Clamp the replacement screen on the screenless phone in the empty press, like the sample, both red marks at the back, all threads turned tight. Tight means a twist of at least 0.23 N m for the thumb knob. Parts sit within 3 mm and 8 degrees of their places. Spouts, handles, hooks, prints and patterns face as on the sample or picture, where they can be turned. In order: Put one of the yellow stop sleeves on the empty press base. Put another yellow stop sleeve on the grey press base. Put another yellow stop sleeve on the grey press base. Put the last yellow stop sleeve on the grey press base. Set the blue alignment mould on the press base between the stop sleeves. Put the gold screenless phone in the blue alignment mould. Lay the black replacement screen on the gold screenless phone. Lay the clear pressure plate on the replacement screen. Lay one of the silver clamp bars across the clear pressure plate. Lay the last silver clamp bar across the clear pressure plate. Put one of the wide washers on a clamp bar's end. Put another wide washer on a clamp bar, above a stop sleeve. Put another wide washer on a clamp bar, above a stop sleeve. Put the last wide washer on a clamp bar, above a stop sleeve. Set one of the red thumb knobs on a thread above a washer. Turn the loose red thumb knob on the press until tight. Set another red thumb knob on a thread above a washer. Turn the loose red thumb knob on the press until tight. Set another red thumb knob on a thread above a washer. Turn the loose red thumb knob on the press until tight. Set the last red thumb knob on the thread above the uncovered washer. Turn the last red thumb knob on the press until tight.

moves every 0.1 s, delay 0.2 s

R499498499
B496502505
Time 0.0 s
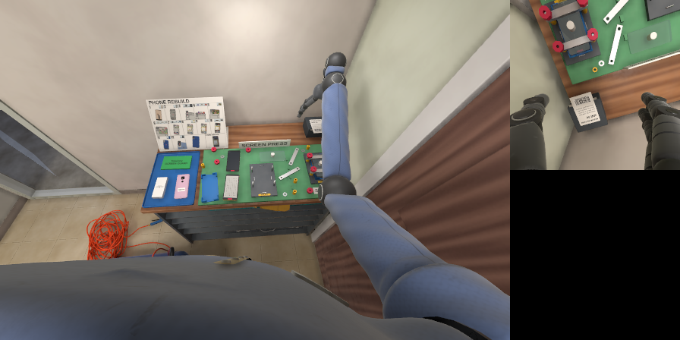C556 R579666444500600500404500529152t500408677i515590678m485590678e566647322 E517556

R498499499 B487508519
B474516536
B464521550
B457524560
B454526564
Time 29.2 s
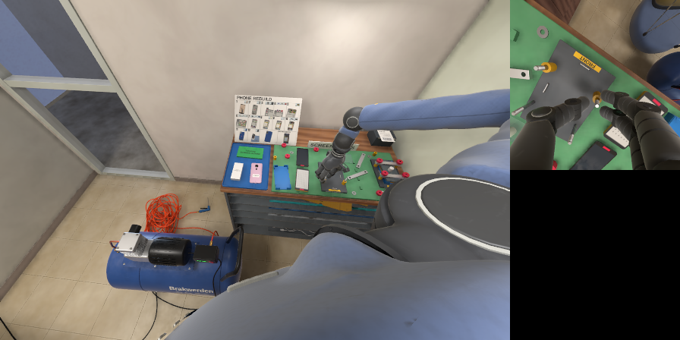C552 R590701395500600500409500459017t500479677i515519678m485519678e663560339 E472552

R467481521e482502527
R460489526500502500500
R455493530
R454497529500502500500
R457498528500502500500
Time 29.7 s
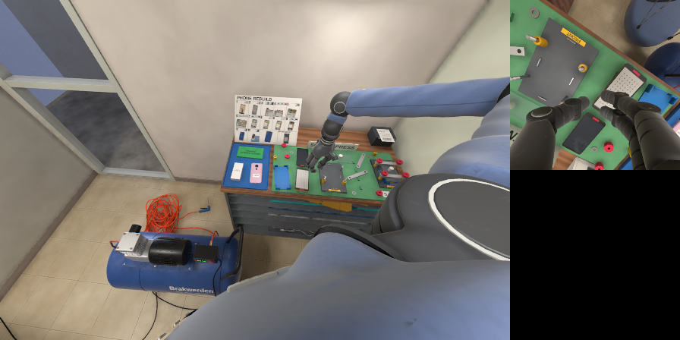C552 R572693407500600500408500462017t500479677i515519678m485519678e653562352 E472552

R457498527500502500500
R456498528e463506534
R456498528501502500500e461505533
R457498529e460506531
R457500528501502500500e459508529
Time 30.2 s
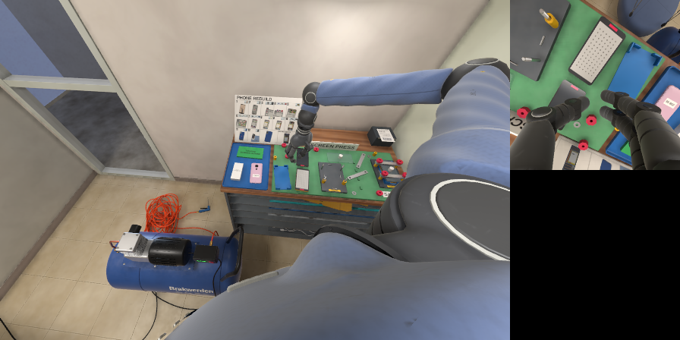C552 R549693423500600500406500465017t500479677i515519678m485519678e633565371 E472552

R458506527500502500500e458510527
R462513524500502500500e459512524
R474520516
R486522507501501500500
R496514501
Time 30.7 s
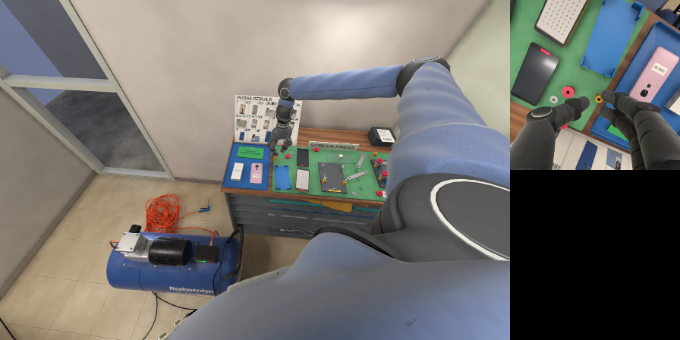C552 R530699437500600499405500468017t500479677i515519678m485519678e613570384 E472552

hold
hold
R499498498501500500500
hold
R499500499
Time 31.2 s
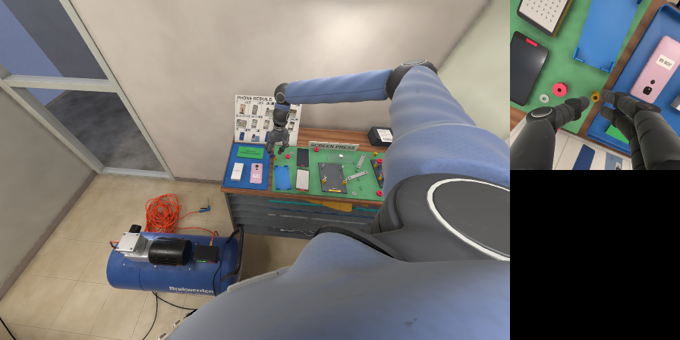C552 R528703437500600500405500469017t500479677i515519678m485519678e611572385 E472552

R501506500
R502513501
R502516500
R500515499
R499510499
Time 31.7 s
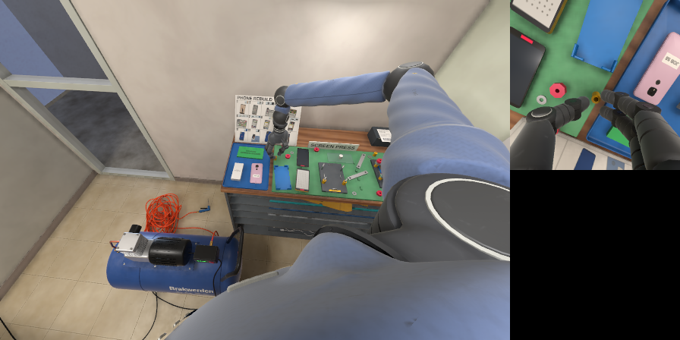C552 R529709438500600500405500469017t500479677i515519678m485519678e610575385 E472552

R499506498
hold
hold
Rt500505500i500496500m500496500
Ri500495500
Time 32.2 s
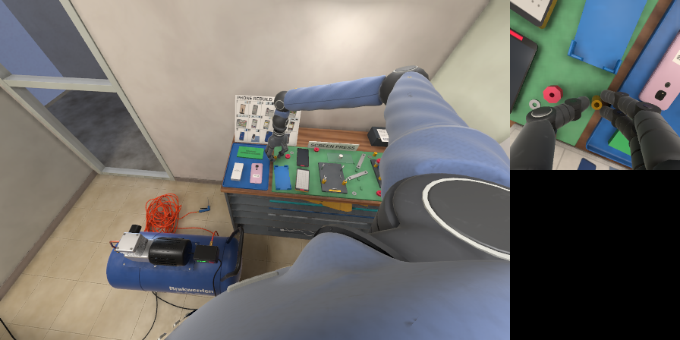C552 R529712438500600500405500469017t500479677i515519678m485519678e609577385 E472552

Rt500506500i500495500m500495500
Rt500506500i500495500m500495500
Rt500501500i500495500m500495500
Ri500494500m500501500
Ri500493499m500501499
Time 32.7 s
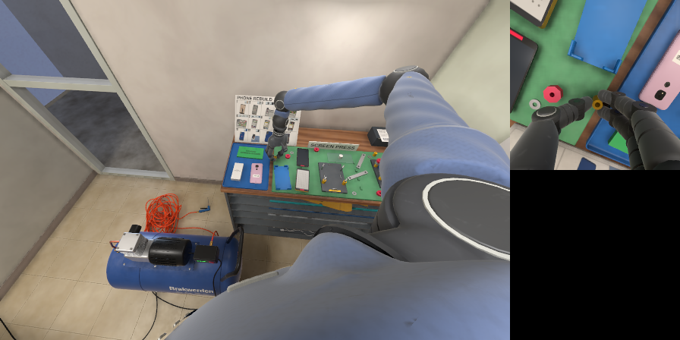C552 R529712438500600500405500469006t500485678i515513679m485514679e609577385 E472552

Rt500507498i500496498m500496499
Rt500510496i500495497m500493498
Rt500508497i500497498m500495499
Rt500507497i500496498
Rt500508497i500495498m500495498
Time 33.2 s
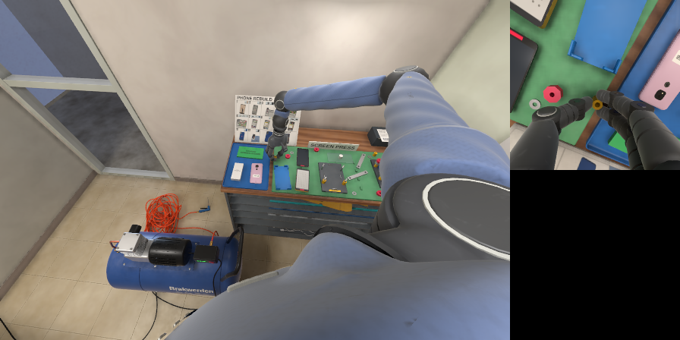C552 R529712438500600500405500469004t500486677i515512679m485513678e609577385 E472552

Rm500494498
hold
Rt500508497i500494497
hold
hold
Rt500509497
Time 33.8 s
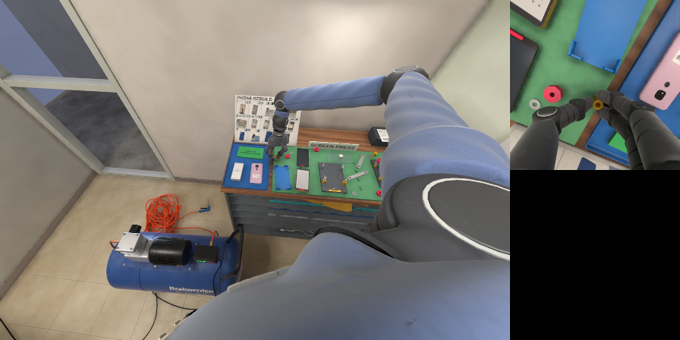C552 R529712438500600500405500469003t500486677i515512678m485513678e609577385 E472552

hold
hold
R499494498
R500488498
R501481498t500509496i500493497m500493497
R503477498500499500500e504489500
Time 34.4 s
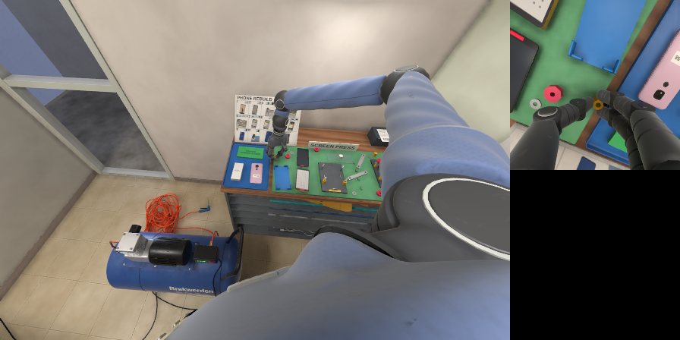C552 R529710438500600500405500469003t500487677i515512678m485513678e610576385 E472552

R506472497
R511469495500499500500
R522470491500498500500t500510496i500492497m500492497
R532474488
R542484484499498500500
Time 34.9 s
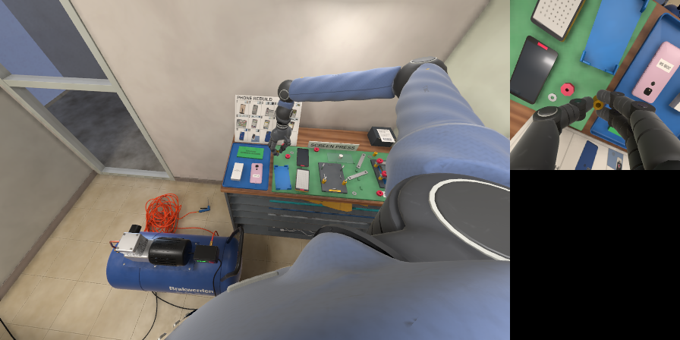C552 R535696436500600501406500467003t500487677i515512678m485513678e618568381 E472552

R548492483499497500500
R552496482
R552498482500498499500
R552499482500498499500e535491470
R552499481500498500500
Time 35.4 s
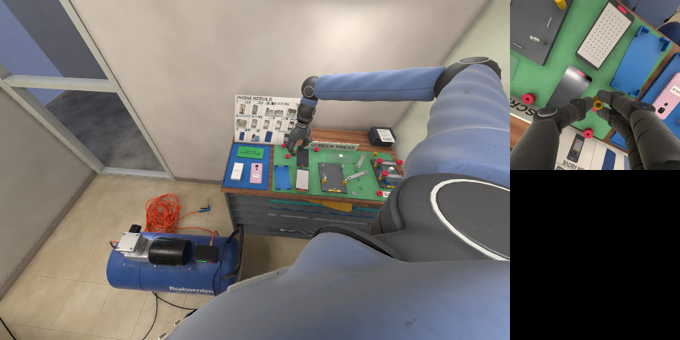C552 R560692428500600500407500463003t500487677i515512678m485513678e638565367 E472552

R552498481500497500500
R551499482
R543502485499498499500
R532504488
R516503494500499500500
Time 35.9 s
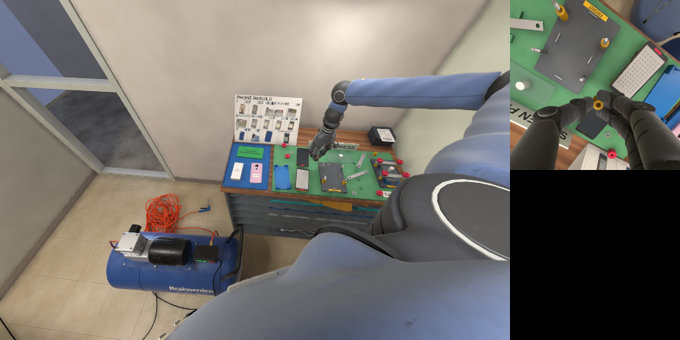C552 R586692420500600500409500459003t500487677i515512678m485513678e655560350 E472552

R505501497
hold
hold
R503500496
R507501494
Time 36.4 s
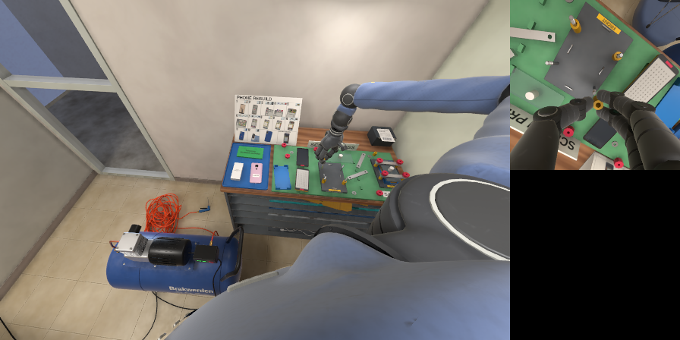C552 R591694418500600500409500458003t500487677i515512678m485513678e657560347 E472552

R506502495
R502502497
R499503499
R499502499
R499502499
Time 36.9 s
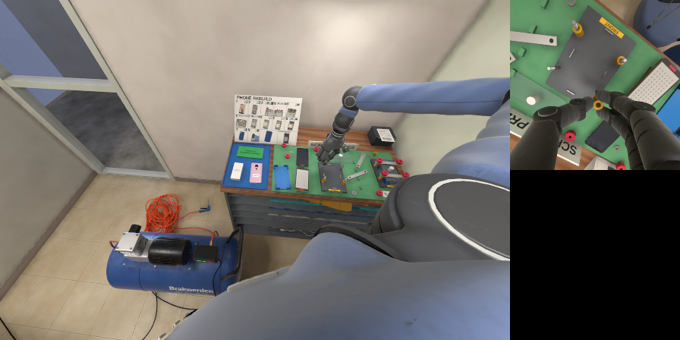C552 R593696417500600500409500458003t500487677i515512678m485513678e658560346 E472552

R500502498
hold
hold
R499498499
hold
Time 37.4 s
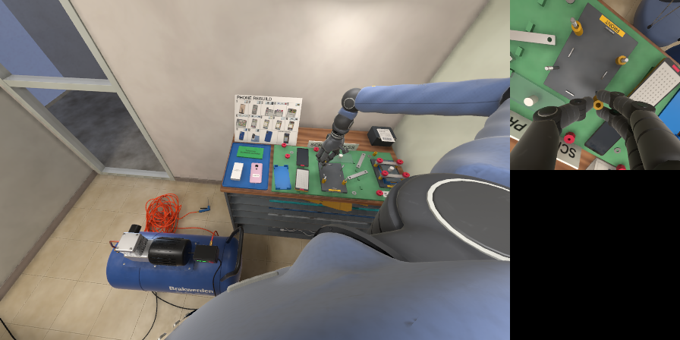C552 R593697417500600500409500458003t500487677i515512678m485513678e658561346 E472552

hold
hold
R500509498
R500520498
R500523499
R499519499
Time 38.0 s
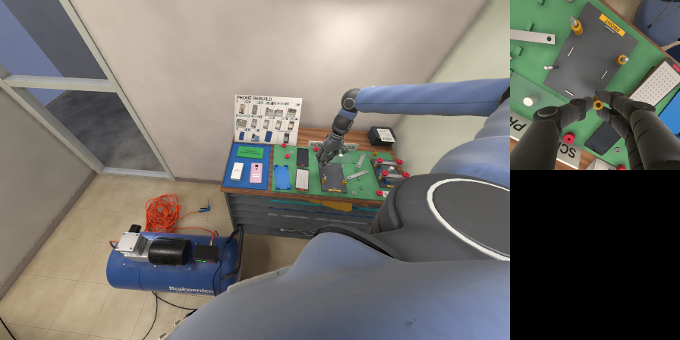C552 R593700417500600500409500458003t500487677i515512678m485513678e657562348 E472552

R499512498
R499506498
Rt500506497i500496498m500495498
Rt500498499i500502500m500501500
Rt500493500i500507500m500505500
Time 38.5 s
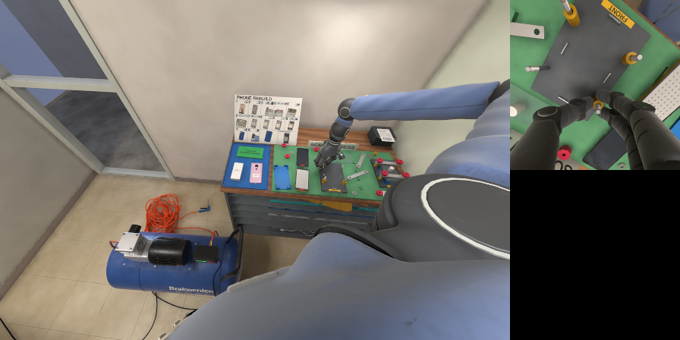C552 R593708417500600500409500458003t500487677i515512678m485513678e655564349 E472552

Rt500493500i500507500m500506500
Ri500507500m500506500
Rt500498500
Ri500501500m500501500
Rm500499500
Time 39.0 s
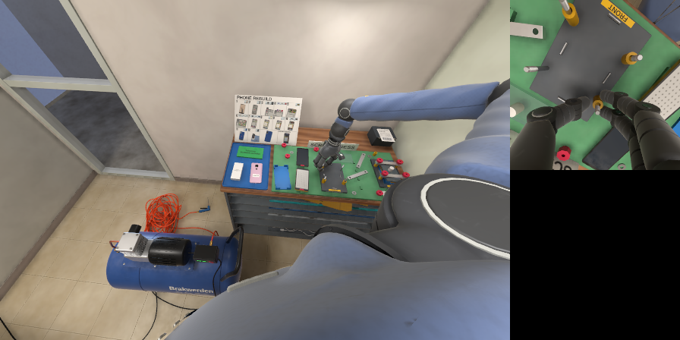C552 R593708417500600500409500458017t500479677i515519678m485519678e655564349 E472552

Ri500499500
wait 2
R499492499
R500485499
R501477498
R503472499
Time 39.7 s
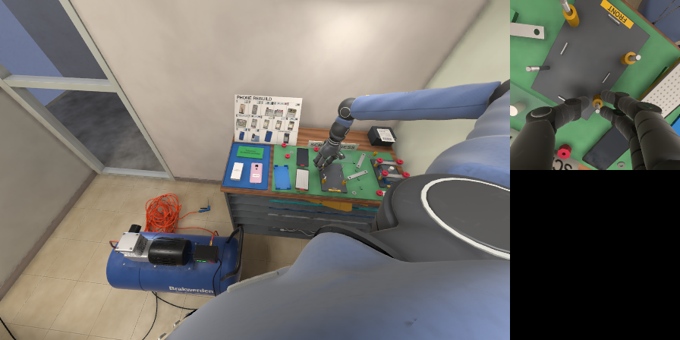C552 R593706417500600500409500458017t500479677i515519678m485519678e656563348 E472552

R514471504
R527476509500501500500
R540484513500502500500
R548491515500502500500
R552496516500502499500
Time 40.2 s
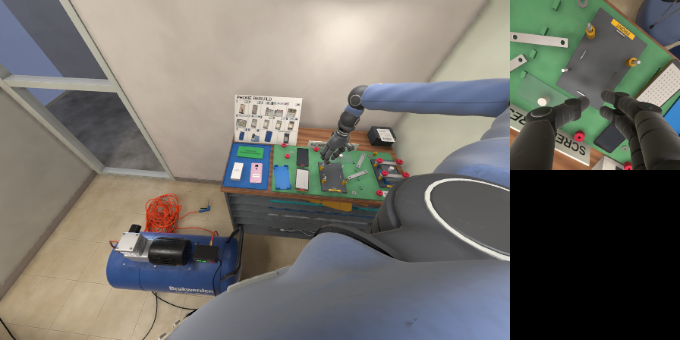C552 R604694421500600500409500460017t500479677i515519678m485519678e661559342 E472552

R552497516500502499500
R551498516500502499500
R551498516
R551498516501502499500
R552498516
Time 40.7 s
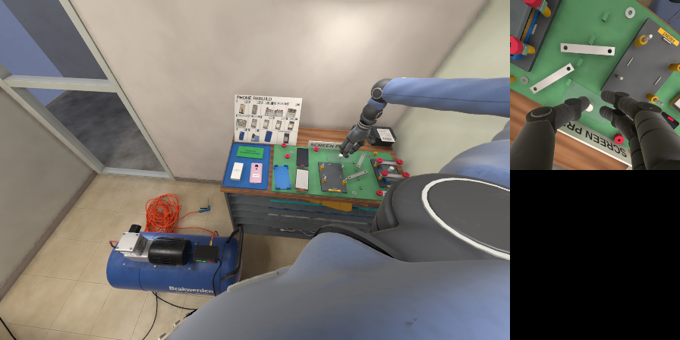C552 R632693430500600499407499462017t500479677i515519678m485519678e663558338 E472552

R551498516501502500500e495501509
R551498516e492502513
R551498517501502499500e490505516
R551500516e487508520
R550504516501502499500
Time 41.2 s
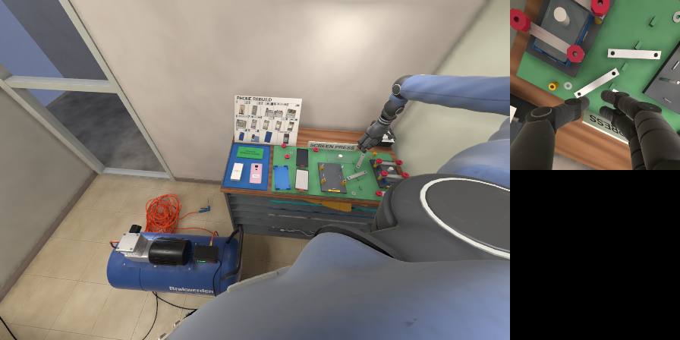C552 R660694440499600500406499466017t500479677i515519678m485519678e661560341 E472552

R546511514501502499500
R532519509500502498500
R516522505
R505515501
R501504498
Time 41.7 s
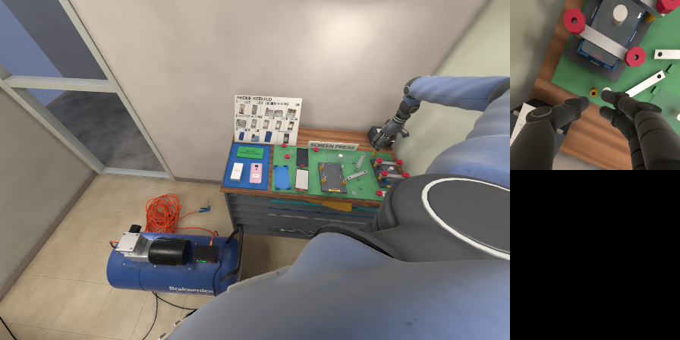C552 R680702446500600499405499468017t500479677i515519678m485519678e653565351 E472552

R499498497
hold
hold
hold
R498499499
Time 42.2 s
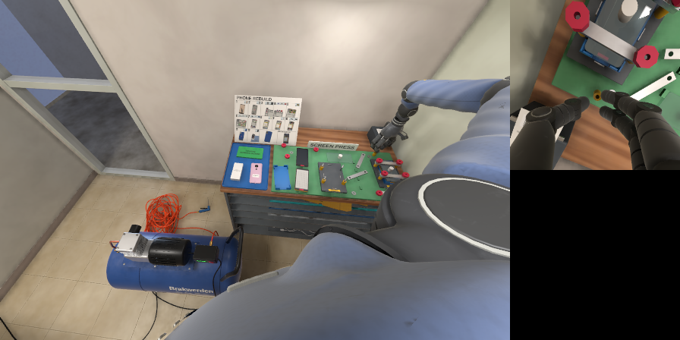C552 R681703447500600500405500469017t500479677i515519678m485519678e653565351 E472552

R498499499
R498498499
hold
hold
hold
R499506497
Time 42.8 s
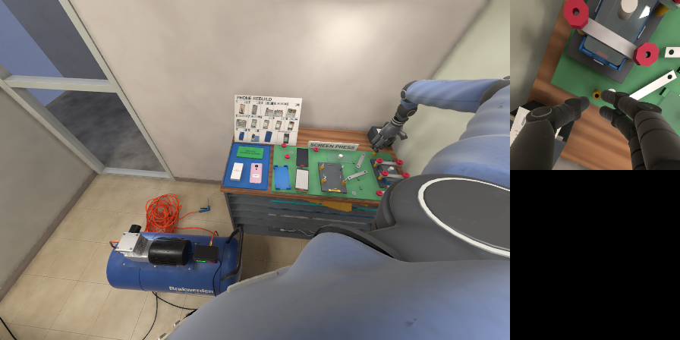C552 R680704447501600500405500468017t500479677i515519678m485519678e653566351 E472552

R499514496
R499517496
R500514497
R500509498
R499505498
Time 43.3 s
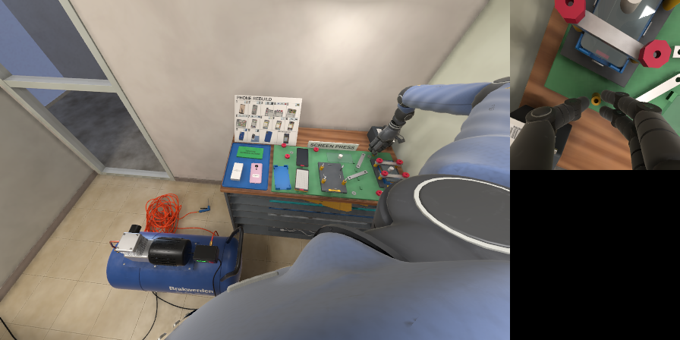C552 R680711446501600500405500469017t500479677i515519678m485519678e651569353 E472552

hold
hold
hold
Rt500504500i500497500m500496500
Rt500505500i500496500m500495500
Rt500505500i500496500m500495500
